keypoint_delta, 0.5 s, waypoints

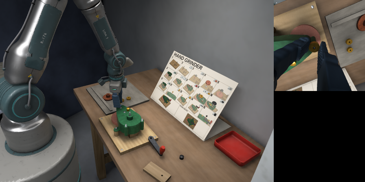R -84 649 929, 2 99 14, 12 -14 98, 24. Base. Camera 759, 0 54 84, 100 -1 0

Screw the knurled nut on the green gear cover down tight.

R496502501505498513545502458 B500500500
